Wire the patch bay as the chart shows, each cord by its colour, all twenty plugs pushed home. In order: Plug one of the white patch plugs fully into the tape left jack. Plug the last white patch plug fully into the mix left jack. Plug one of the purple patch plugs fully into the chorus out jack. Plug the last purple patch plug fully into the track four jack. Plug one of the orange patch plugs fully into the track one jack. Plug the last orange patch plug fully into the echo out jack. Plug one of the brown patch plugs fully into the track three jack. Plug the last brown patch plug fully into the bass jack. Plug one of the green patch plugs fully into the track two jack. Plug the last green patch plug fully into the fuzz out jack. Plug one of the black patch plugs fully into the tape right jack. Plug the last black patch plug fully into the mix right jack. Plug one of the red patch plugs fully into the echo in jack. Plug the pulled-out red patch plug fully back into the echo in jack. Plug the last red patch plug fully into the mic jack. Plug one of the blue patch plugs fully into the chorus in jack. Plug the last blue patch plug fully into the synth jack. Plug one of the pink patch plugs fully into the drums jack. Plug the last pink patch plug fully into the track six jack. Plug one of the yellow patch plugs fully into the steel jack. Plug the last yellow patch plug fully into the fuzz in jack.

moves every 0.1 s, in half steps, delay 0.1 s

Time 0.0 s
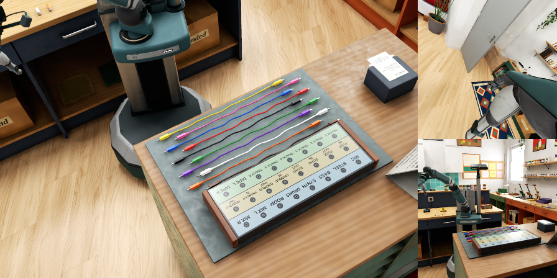C553 R353692445501600500462500408096t515488623i521606624m504606625e389681546

hold
R500496500
R500490500e500490500
R500480500e501476503
R500468500e501464503
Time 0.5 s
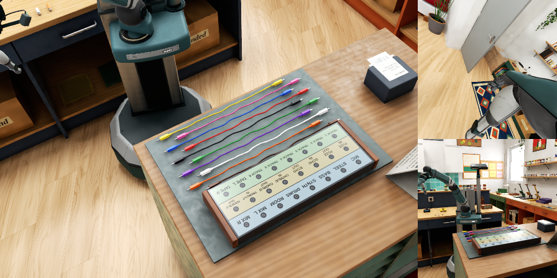C553 R353690445501600500462500408096t515488623i521606624m504606625e389679546

R500458500e500460500
R500452500e498460495
R500446500e495464491
R500452500e498462495
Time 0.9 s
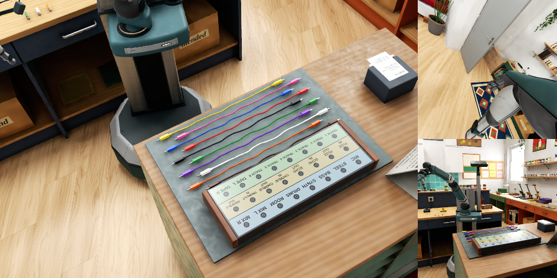C553 R353678445501600500462500408096t515488623i521606624m504606625e389671545

R500456500e498458499
R500458500e500458500
R500456500e498458499
R500456500e498458499
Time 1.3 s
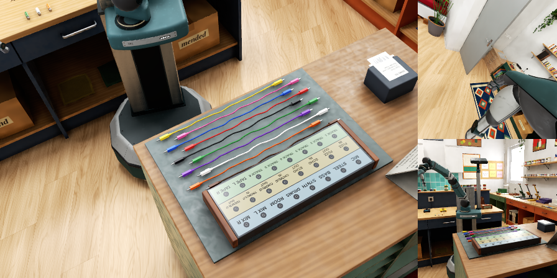C553 R353670445501600500462500408096t515488623i521606624m504606625e388662545

R500458500e500456500
R500458500e500458500
R500460500e500458500
R500462500e501458503
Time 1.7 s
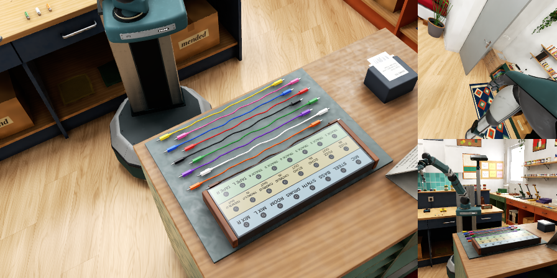C553 R353660445501600500462500408096t515488623i521606624m504606625e388654544

R500460500e500458500
R500456500e498460499
R500456500e498460499
R500460500e500458500
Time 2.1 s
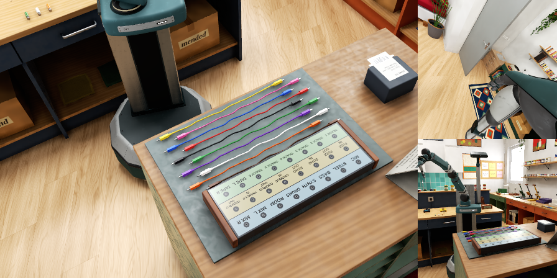C553 R353651445501600500462500408096t515488623i521606624m504606625e388645544

R500462500e501456503
R500460500e501456503
R500458500e500456500
R500456500e500458500
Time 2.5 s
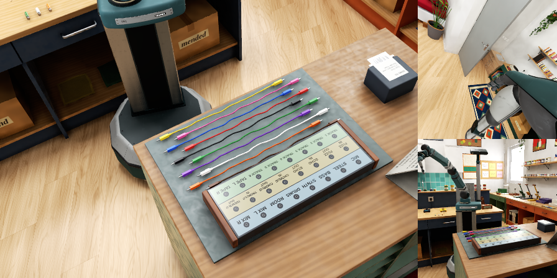C553 R353644445501600500462500408096t515488623i521606624m504606625e389636545

R500460500e501456503
R500468500e503452508
R500478500e503460508
R500488500e502478505
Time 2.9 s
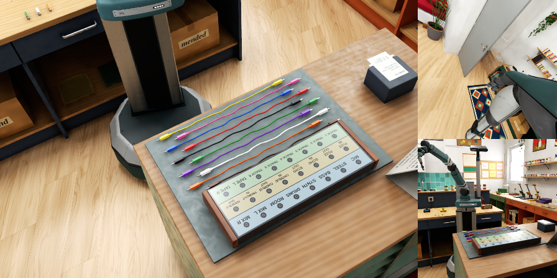C553 R353637445501600500462500408096t515488623i521606624m504606625e389627546

hold
hold
hold
hold
B502500499
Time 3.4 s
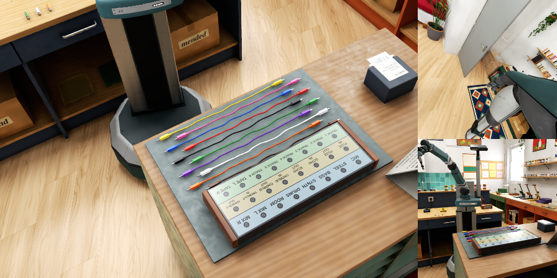C553 R353637445501600500462500408096t515488623i521606624m504606625e389626546

B512500492
B527500482
B542499472
R499504491 B550498466
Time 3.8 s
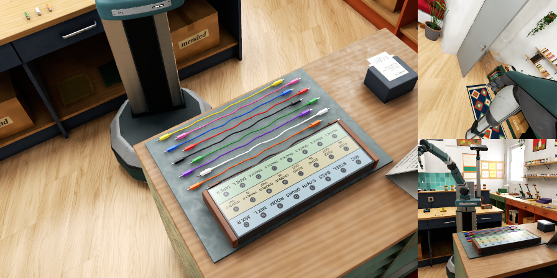C553 R349636440501600499459500409096t515488623i521606624m504606625e388626537

B552498465
R497498503 B546499470
B534499479
B517500489
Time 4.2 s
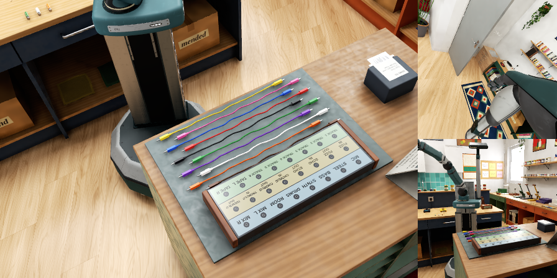C553 R335637423501600500450500414096t515488623i521606624m504606625e385626520

R502496507 B507500505
B509500523
B517500540
R504506489 B524501554
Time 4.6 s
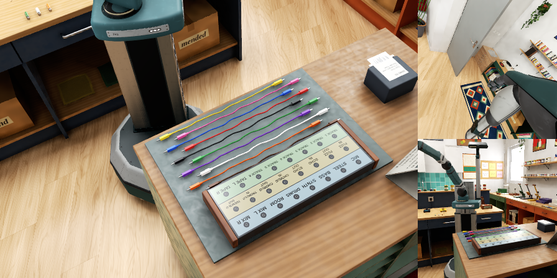C553 R344636417501600499454500411096t515488623i521606624m504606625e389626514

B528501564
R501496503 B530502567
B529502564
B524501555
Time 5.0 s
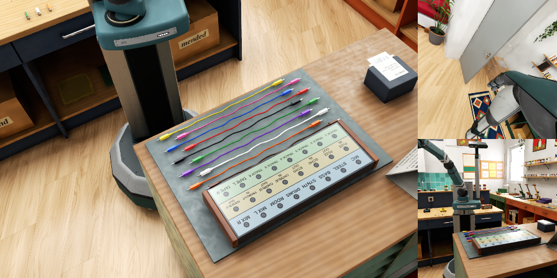C553 R373636397501600500470500405096t515488623i521606624m504606625e402626499

B518501540
B510500523
R497498505
R496500502
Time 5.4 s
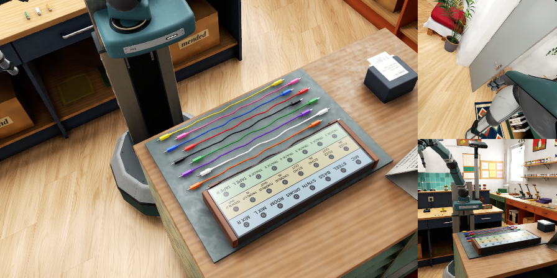C553 R392637388501600500480500402096t515488623i521606624m504606625e409626494

hold
hold
hold
Rm500499500
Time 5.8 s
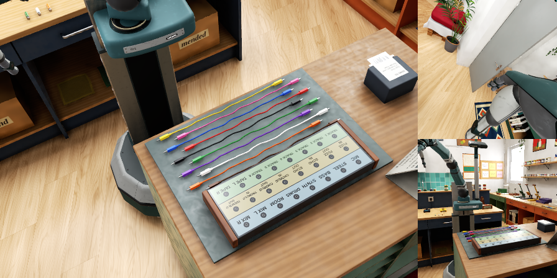C553 R392637388501600500479500402096t515488623i521606624m504606625e409626494

Ri498500500m500485500
Ri496500500m500453485
R500500500i495500500m501445465
Rm502458453
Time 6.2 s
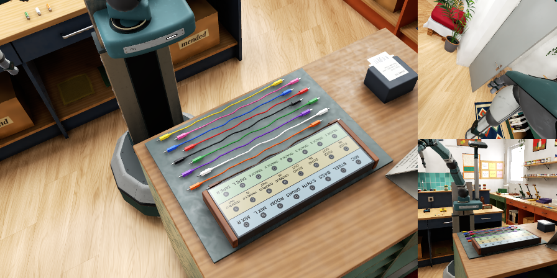C553 R392637388501600500479500402086t515488623i518605624m504573619e409626494

Ri498500500m502482464
hold
hold
hold
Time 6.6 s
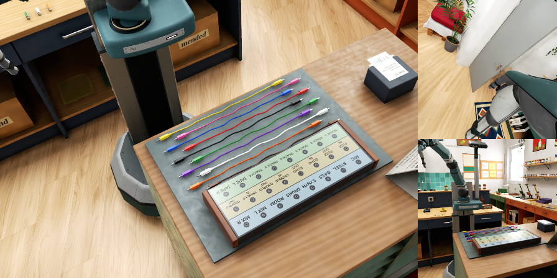C553 R391637388501600500479500402072t515488623i516605624m506543575e409626494

R514512505505488506500t500511501i500489501
R527528510512476511500
R538542515518466515500t500513501i500487500
R546550518522456518500t500510496i499487489
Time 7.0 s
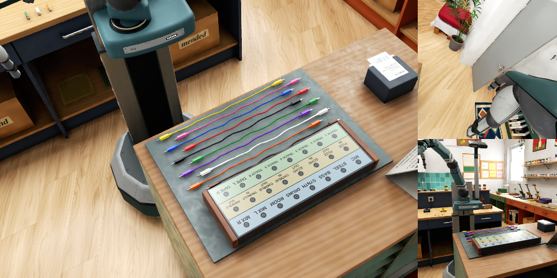C553 R395640390495600505490505401056t515498624i516595625m506543575e410625495

R551556521524448522500t500512490i500486484
R559562524525444520500t501513483i501489484
R560564526525442520500i501491492
R560564525525440520500t500510491i501490497
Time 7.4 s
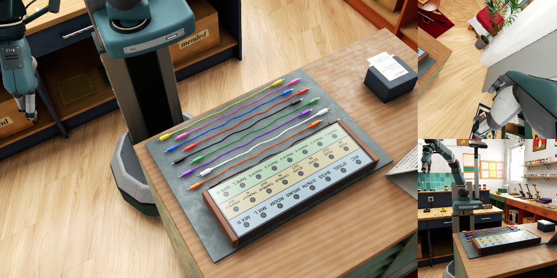C553 R405653395476596516526523406032t517514612i516577609m506543575e415624496

R560564526524438517500t501510497
R559564527524438517500t501510499i501495500
R559564527524438515500t500504500i500499500
R558562529522438513500t500505498i501492497m500500497
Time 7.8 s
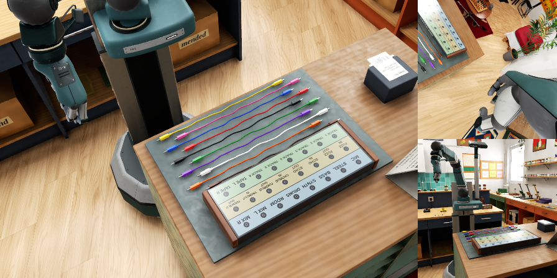C553 R416666400456588517559543432016t517525607i517569608m506543575e419624496

R558564529524436512500t500498499i500498500m500500499
R556562528522436511500t500501500i500499501
R556562528521436508500t500502500i500497500
R555562529521436508500t501511496i502489495m500500498
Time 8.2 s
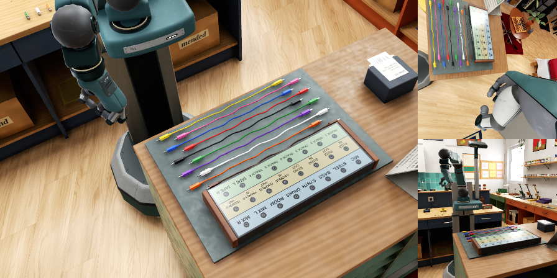C553 R427679406443582506578556473014t517526606i517566607m506543573e424625495

R554562531523436506500t500502499i500498499m500500501
R552562530524436505500t500498501i499505502
R551562529522436503500
R548564529523436502500
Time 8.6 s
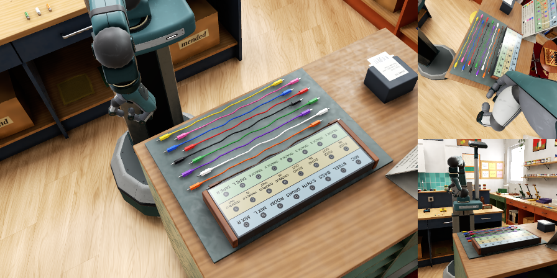C553 R438692411440580491577560521009t517529605i518564607m506543574e430627493

R548566529524436500500
R548566529524438497500
R549566527524438497500
R546566528525438496500
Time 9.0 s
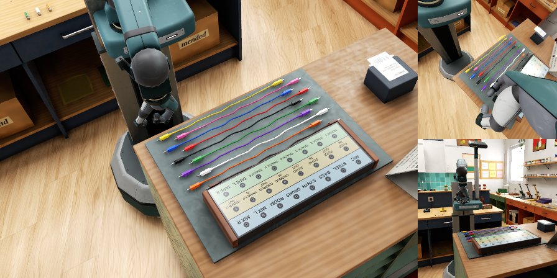C553 R451708418450583477554551567012t517528606i517566608m506543574e436631490

R546572528526438494500
R548574526527438492500
R549576525529438491500
R549580525531440490500
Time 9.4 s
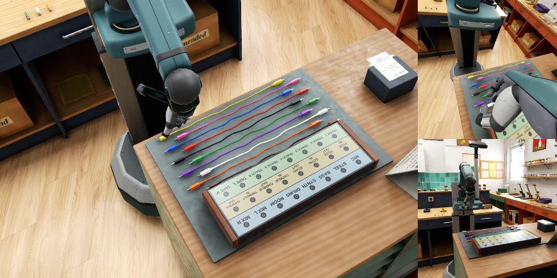C553 R461722423463590475524535591012t517528606i517566608m506543574e444638485

R549588525532440489500
R549596525531442488500
R544606521528450488500
R538614519524458490500
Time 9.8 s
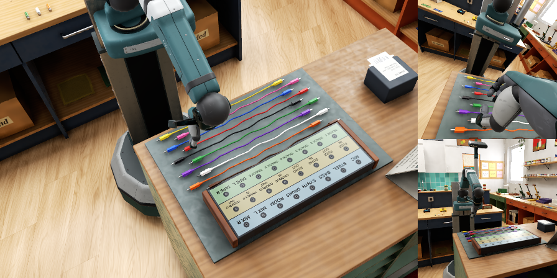C553 R473744429481597486481510598012t517528606i517566608m506543574e453651479

R531608515519470491500
R522592511512478494500
R514570508509484494500
R509550504505490496500
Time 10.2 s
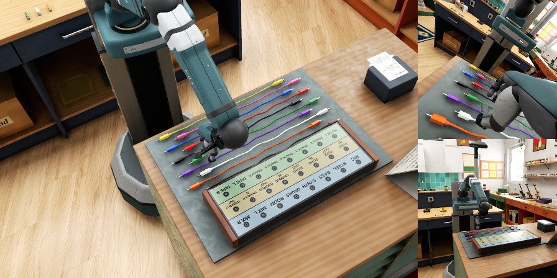C553 R479763432487599494464501593012t517528606i517566608m506543574e460665474

R506526502
R502508501500498500500
hold
R498498499500500500500
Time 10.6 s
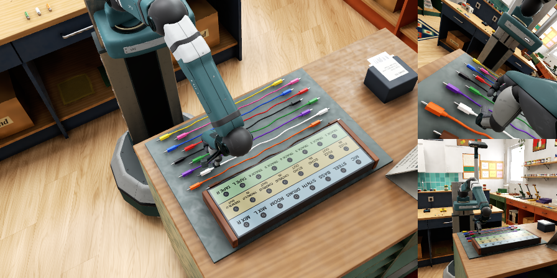C553 R480768433489599495461500592012t517528606i517566608m506543574e461668473

R498502496
R492520477500504500500
R486538461500506500500
R489546468500506500500
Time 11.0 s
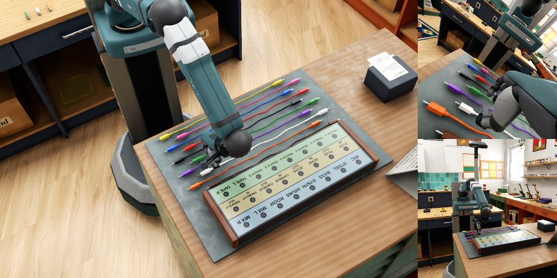C553 R479770430488599496463500593012t517528606i517566608m506543574e460674471

R494542488
R497532500
R499524502498500499500
R500516500
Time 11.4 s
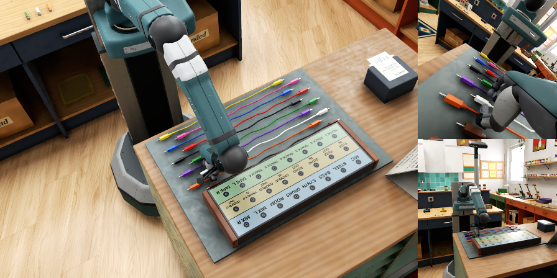C553 R477778427488599496465500594012t517528606i517566608m506543574e460680469

R500508500
hold
hold
Rt500505500i500496501
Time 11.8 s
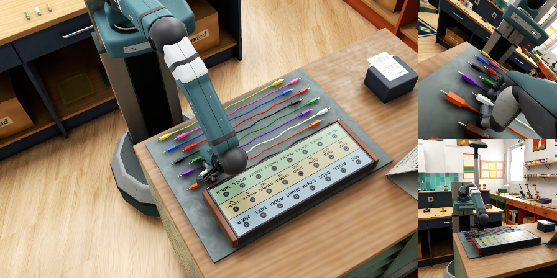C553 R477779427489599496465500594012t517528606i517566607m506543574e460680469

R500508500
Ri500498501
Ri500502500
hold
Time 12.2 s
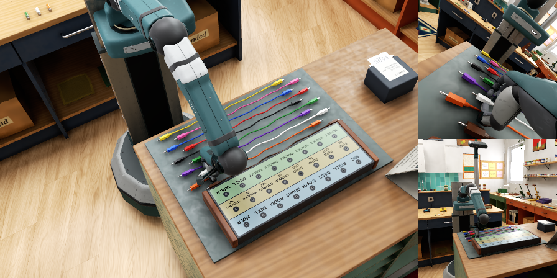C553 R477780427489599496465500594007t517532606i518565607m506543574e460680469

Rt500499500i500499500
Rt501501499i501495499m500500499
Rt500501501i500496501m500501500
Rt500504501i500496501
Ri500496501m500500501
Ri500495500
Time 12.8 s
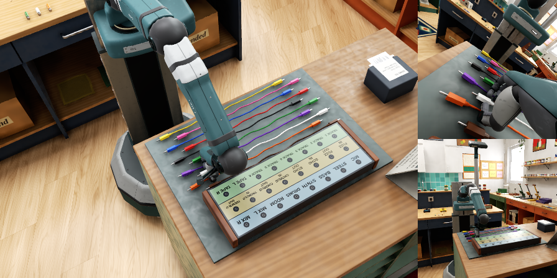C553 R477779427489599496465500594005t517533607i518562608m506544574e460680469

Ri501495500
Rt500500499i500498499
Rt501504497i501494497m500500497
Rt501509495i502490495
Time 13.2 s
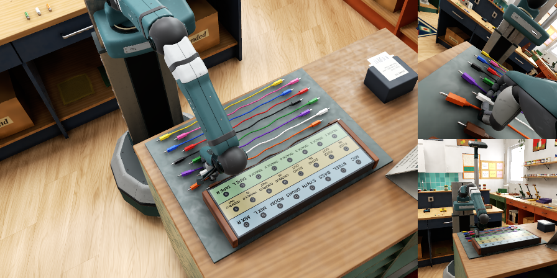C553 R477779427489599496465500594003t518534607i518560608m506543575e460680469

Rt501510495i502489495m500500497
Rm500500497
Rm500500497
Rm500500497
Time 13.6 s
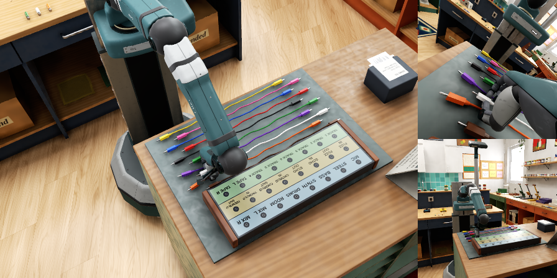C553 R477780427489599496465500594001t518535606i518558607m507543570e460680469

Rm500500497
R501502498t501510496m500500497
R501496498
R500486500t501510495m500500497
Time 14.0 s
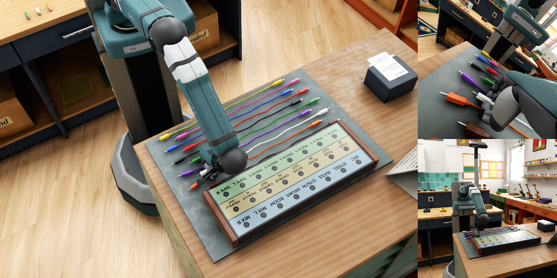C553 R477779427489599496465500594000t518535606i518558607m507544566e460680469

R500474500t501508496i502492496
R500474500t500505498i501494498m500501498
R500486500t500503499i500496499m500501501
Rm500500503
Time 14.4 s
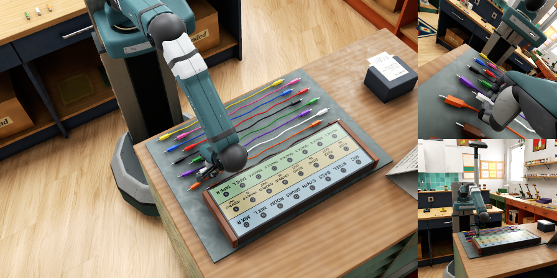C553 R477775427489599495465500594001t518535606i518558608m507544564e459677469

hold
Ri501496498m500500503
R499482502497502500500
R499452502490506500500m500500502
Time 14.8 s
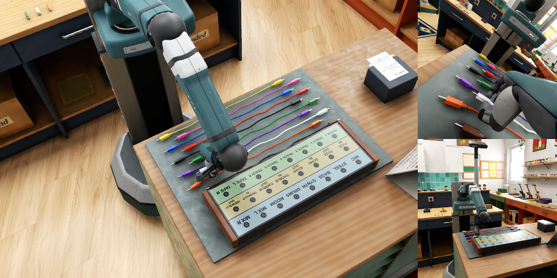C553 R477775427489599496465500594001t518535607i518558608m507544567e459675470

R500418503481512499500
R499392504474516499500
R500384507465524497500
R503390510453536494500
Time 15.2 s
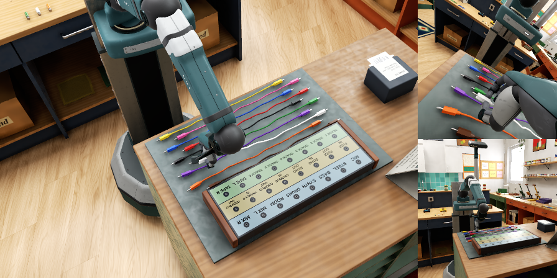C553 R478757427489598481474515595001t518535607i519558608m507544569e455653478

R504408512446544489500
R504434515446548484500
R507458515447550477500
R507474515451552473500
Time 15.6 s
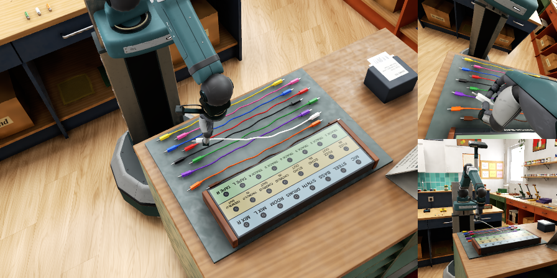C553 R479739429486585449508552585001t518535607i519558608m507544569e447631496

R508482513453552467500
R508488513456552462500t501504498i501495498
R510494514460550457500
R512496514463548452500t501506497i501494497m500500499
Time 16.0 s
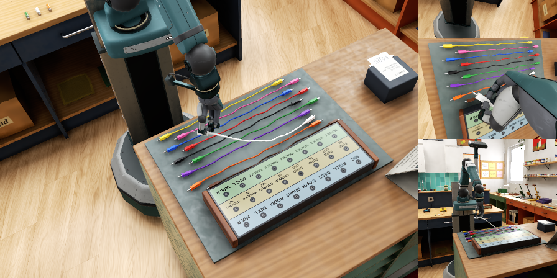C553 R480735431481567428556567548001t518535607i519558608m507544569e440621508

R514498512466546447500
R516498509469542444500t500507496i501493496m500500498
R520500499472540439500
R526500491475536435500t500508496i501492496m500500498
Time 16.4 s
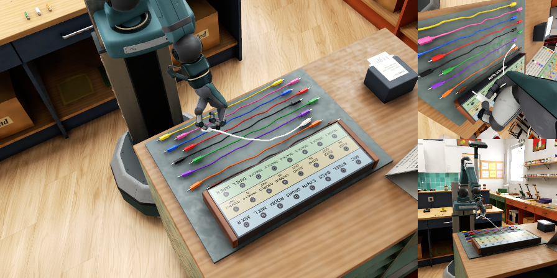C553 R483734432481557420589544511001t518535606i519558608m507544567e438619512

R541506470477530439500
R561514438481522447500t501509495i502491495m500501498
R575526411487514459500
R580538397493508475500t501510495i502490494m500501498
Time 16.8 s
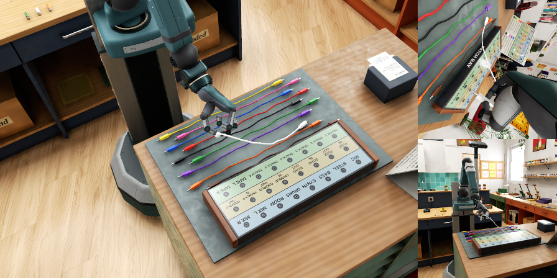C553 R492735423487553416599510491001t518535606i519558608m507544565e446627501

R567552405495504487500
R541566424
R520570448497502498500
R509562467498502499500
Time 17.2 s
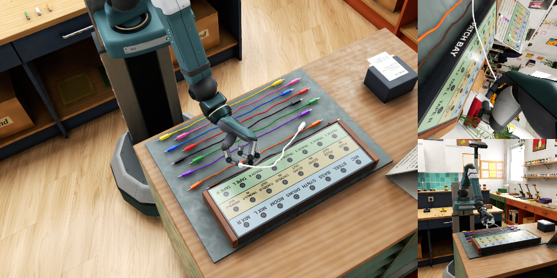C553 R503747404489552415599500487001t518535606i519558608m507545564e455642487

R503542482
R500520493
hold
hold
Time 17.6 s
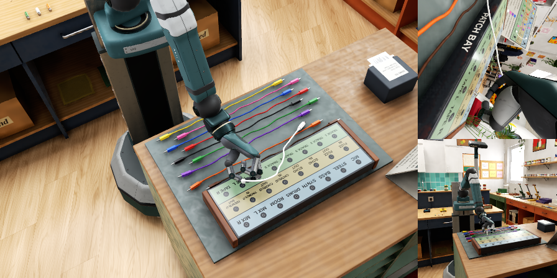C553 R503754401488551415599500486001t518535606i519558608m507545564e456647484

hold
hold
hold
hold
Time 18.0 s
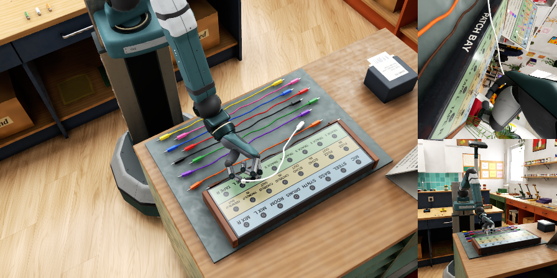C553 R503754401488551415599500486001t518535606i519558608m507545564e456647484

hold
hold
R498510496
R495518494500502500500
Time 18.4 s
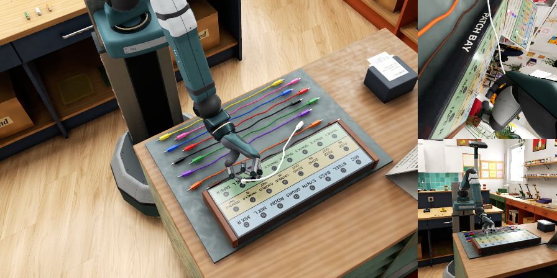C553 R503754401488551415599500486001t518535606i519558608m507545564e457647483

R495516494
R497510498
R500508500
R502508501
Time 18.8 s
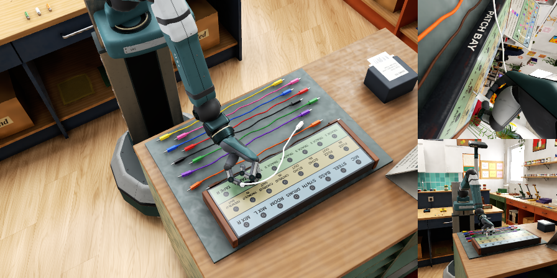C553 R502757400488551415599500486001t518535606i519558608m507545564e457649482

R502506501
R499506502
R499504502
hold
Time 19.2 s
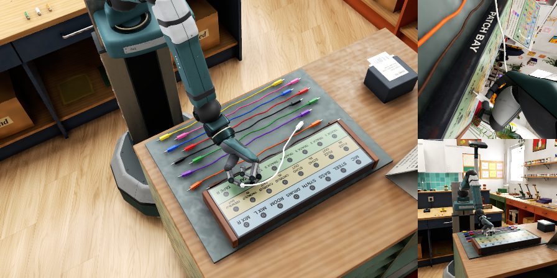C553 R502758400488551415599500486001t518535606i519558608m507545564e457650482

hold
hold
hold
hold
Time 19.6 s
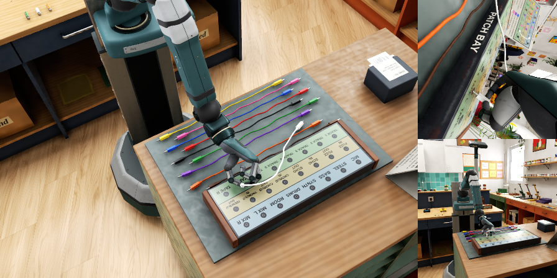C553 R502758400488551415599500486001t518535606i519558608m507545564e457650482

hold
hold
hold
hold
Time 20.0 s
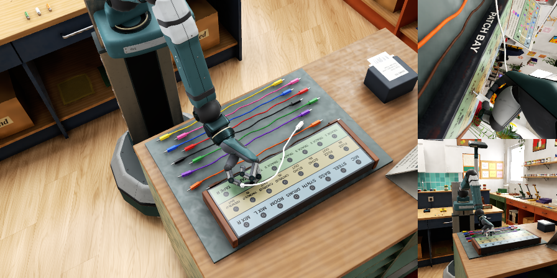C553 R502758400488551415599500486001t518535606i519558608m507545564e457650482

hold
hold
hold
hold
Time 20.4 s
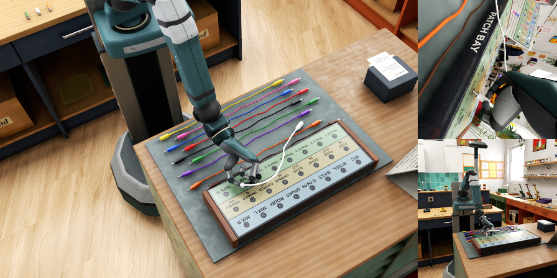C553 R502758400488551415599500486001t518535606i519558608m507545564e457650482

hold
R500502503506502499500
R501502506511502498500
R500502510513504499500i502489493m500500499
R500502510513504499500
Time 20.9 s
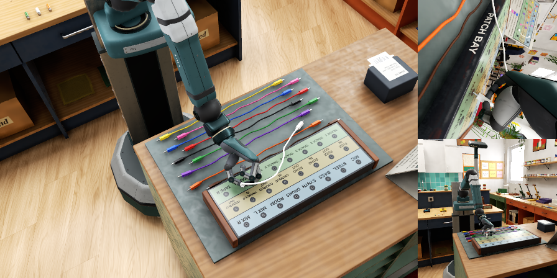C553 R502759401487556419599500484001t517536606i519558608m507545564e457649482

R501504513514504498500
R501504513514504498500
R500506514514504498500
R501506516514504498500
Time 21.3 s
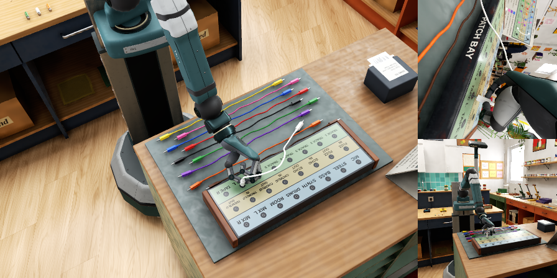C553 R503759404486564424598500481001t516535607i520558608m507545563e457647484

R501508513
R500510507
R500510500
R497508493t504512494
